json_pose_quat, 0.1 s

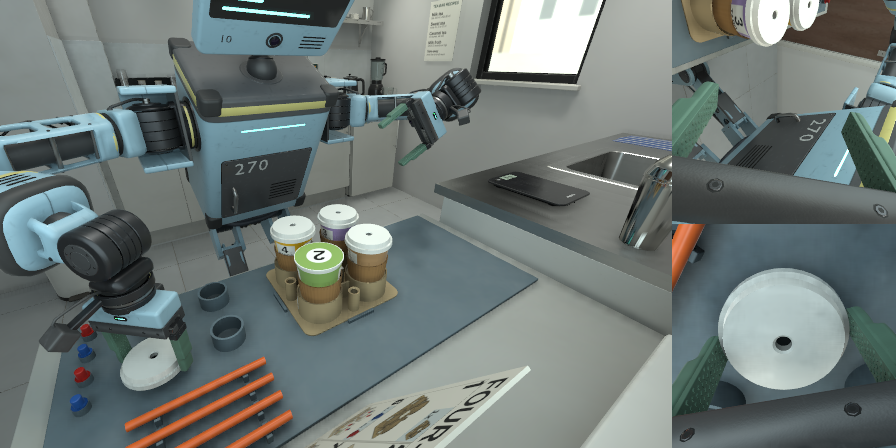R 464 -370 36, 0 0 -100, -68 -73 0, 93. L 381 206 276, -16 -83 -54, -23 -50 84, 97. Base. Camera 883 -322 446, -71 51 -48, 58 82 1
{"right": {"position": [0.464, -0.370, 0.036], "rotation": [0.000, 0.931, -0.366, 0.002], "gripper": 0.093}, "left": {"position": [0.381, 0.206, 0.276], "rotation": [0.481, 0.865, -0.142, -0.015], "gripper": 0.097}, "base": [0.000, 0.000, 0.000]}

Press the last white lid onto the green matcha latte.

{"right": {"gripper": 0.082}}
